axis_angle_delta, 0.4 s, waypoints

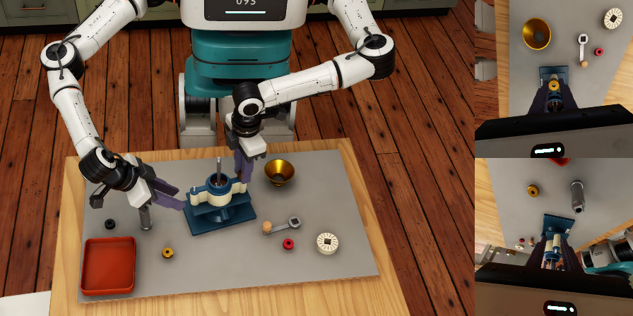R 495 -178 138, -23 60 -77, -93 -37 0, 37. L 425 -9 147, 0 0 -100, 92 39 0, 26. Base. Camera 1342 -95 1254, -66 5 -75, 4 100 3

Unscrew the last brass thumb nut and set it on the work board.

right position: -1.7 0.5 0.1; rotation: 0.87 0.33 -0.37 9.7
left position: 0.0 0.0 0.0; rotation: 0.60 -0.70 -0.38 0.1; gripper: 0.0
base: 0.0 0.0 0.0
